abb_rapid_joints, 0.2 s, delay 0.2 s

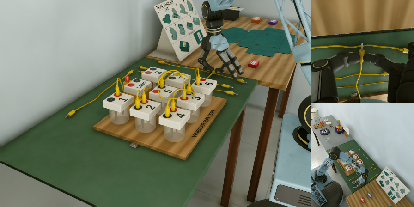R joints 24 27 -23 107 8 54 141, 489 -412 21, -12 2 -99, -97 19 12, 5, tips 0 -17 157, 30 111 168, 0 12 159, -30 111 167. Torso joints 265. Base. Camera 215 894 598, 35 -80 -50, -92 -40 0
MoveAbsJ [24.2,27.3,-22.9,107.0,8.1,53.5,140.8], vmax, fine, tool0;
g_MoveTo 4.8;
Set_thumb [0.0,-16.6,156.8];
Set_index [30.3,110.8,167.6];
Set_middle [0.0,11.5,159.3];
Set_ring [-30.3,111.3,167.4];
Set_torso [264.7];
Set_base [0.0,0.0,0.0];

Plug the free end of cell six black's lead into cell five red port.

MoveAbsJ [24.5,18.4,-19.4,105.7,2.9,59.1,120.8], vmax, fine, tool0;
g_MoveTo 0.0;
Set_thumb [0.0,-8.7,153.8];
Set_index [30.3,98.1,175.4];
Set_middle [0.0,-1.4,152.8];
Set_ring [-30.3,98.4,175.3];
